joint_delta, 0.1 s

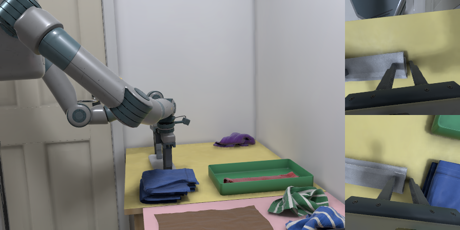R joints 44 24 -73 88 50 -79 -113, 555 -88 780, 2 9 -100, -14 -99 -9, 45. L joints 21 -5 -3 82 1 -103 -3, 588 150 780, -1 -8 -100, 14 99 -8, 45. Torso joints 866. Base. Camera 106 -1528 1267, 31 93 -17, 95 -32 -5

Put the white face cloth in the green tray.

R499498499494500503498495 L501499499495499503501495 B500500500
